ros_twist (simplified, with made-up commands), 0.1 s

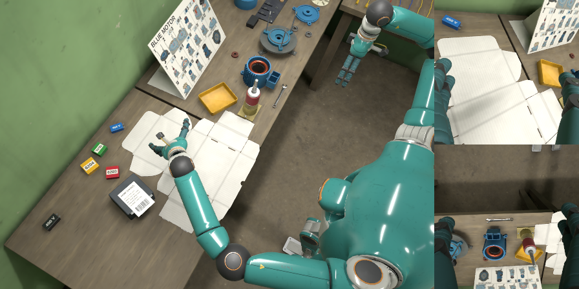R 281 -422 1167, 0 0 -100, 0 100 0, 126, tips 0 -75 146, 12 74 147, -12 74 147. L 730 39 1018, 58 -58 -58, -44 -81 38, 126, tips 0 75 145, 12 -74 147, -12 -74 147. Base. Camera 356 508 2086, 18 -43 -89, -89 -46 5

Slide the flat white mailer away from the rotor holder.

right_twist: {linear: {x: 0.000, y: 0.000, z: 0.000}, angular: {x: 0.00, y: 0.00, z: 0.00}}
right_gripper: {position: 0.126}
right_thumb: {thumb_x: 0.000, thumb_y: 0.000, thumb_z: 0.000}
right_index: {index_x: 0.000, index_y: 0.000, index_z: 0.000}
right_middle: {middle_x: 0.000, middle_y: 0.000, middle_z: 0.000}
left_twist: {linear: {x: -0.032, y: 0.090, z: -0.097}, angular: {x: 0.60, y: 0.42, z: 0.05}}
left_gripper: {position: 0.126}
left_thumb: {thumb_x: 0.000, thumb_y: 0.000, thumb_z: 0.000}
left_index: {index_x: 0.000, index_y: 0.000, index_z: 0.000}
left_middle: {middle_x: 0.000, middle_y: 0.000, middle_z: 0.000}
cmd_vel: {linear: {x: 0.000, y: 0.000}, angular: {z: 0.00}}
